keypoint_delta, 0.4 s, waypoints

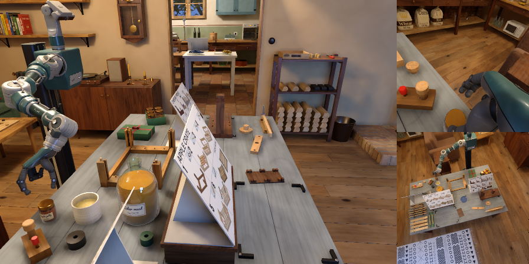R -541 522 743, 17 91 -38, -91 0 -41, 60, tips 15 9 125, 24 84 125, 6 84 125, -10 40 66, -22 39 60. Base. Camera 656, -1 40 92, 100 1 0

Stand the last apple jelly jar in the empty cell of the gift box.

R501560503504500502495500498t500499500i500500500m500500500r500500500l501499499 B500500500
